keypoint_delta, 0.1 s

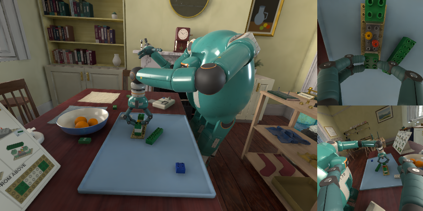R -55 52 1073, 13 11 -98, -95 28 -10, 126, tips 0 -75 146, 12 74 147, -12 74 147. L -81 357 643, -1 100 1, 100 1 -3, 25, tips 0 23 130, 12 -18 131, -12 -19 131. Base. Camera 427, 2 37 93, 100 -5 0

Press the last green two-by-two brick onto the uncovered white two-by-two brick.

R500501500500499500500499500 L500497500486499501516500500t500481489i500516491m500516492 B500500500
